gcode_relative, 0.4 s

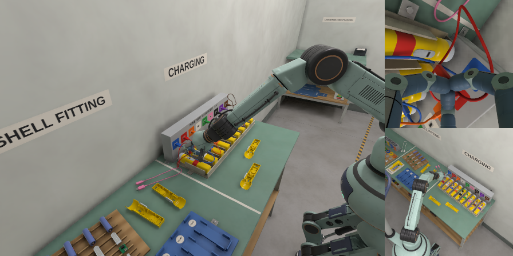R 698 165 107, 68 -14 -72, 72 -9 69, 0, tips 0 -6 131, 9 4 132, -9 3 132. Base. Camera 338 801 679, 40 -74 -53, -89 -45 -4

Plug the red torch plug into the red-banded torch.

G91 G1 X4.4 Y-1.4 Z-8.8 A0.0 B0.0 C0.0 S0.0
